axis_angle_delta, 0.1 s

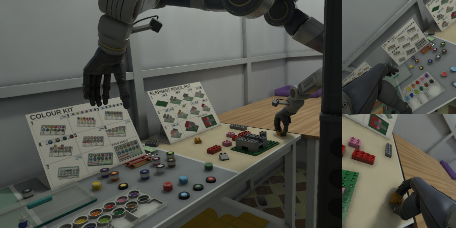R 119 -471 20, 0 0 -100, 66 -75 -1, 25, tips 15 28 123, 23 69 125, 6 69 124, -10 40 63, -21 39 56. L 363 399 330, 0 0 -100, -95 30 0, 96, tips 15 12 123, 21 -106 124, 4 -106 125, -13 -107 122, -28 -104 102. Base. Camera -95 856 422, 53 -82 -21, -85 -52 -9

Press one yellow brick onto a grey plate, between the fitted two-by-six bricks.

right position: 0.1 0.0 0.5; gripper: 1.1; thumb: 0.4 3.3 -1.4; index: -0.2 -2.0 -0.6; middle: 0.0 -1.8 -0.7; ring: 0.0 0.0 -0.2; little: 0.1 0.1 -0.2
left thumb: 0.0 0.0 0.0
base: 0.0 0.0 0.0
